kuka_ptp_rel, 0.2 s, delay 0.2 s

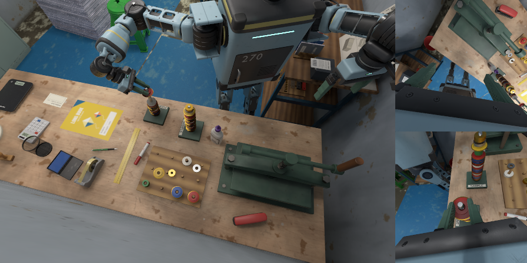R joints 99 132 -97 103 -49 98 -105, 86 -550 237, 17 69 -70, 97 -23 1, 28. L joints 121 14 -74 75 -71 116 -112, 427 61 496, 0 0 -100, 0 -100 0, 110. Torso joints 520. Base. Camera 694 -418 985, -42 7 -91, 20 98 -1

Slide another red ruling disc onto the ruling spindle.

R: PTP_REL {A1 2.13, A2 -0.78, A3 -5.63, A4 -1.26, A5 -2.34, A6 -2.64, A7 -2.15}
R: GRIP(20.8)
L: PTP_REL {A1 -0.36, A2 0.12, A3 -0.11, A4 0.05, A5 -0.04, A6 -0.12, A7 -0.14}
SET_torso({t1 1.1})
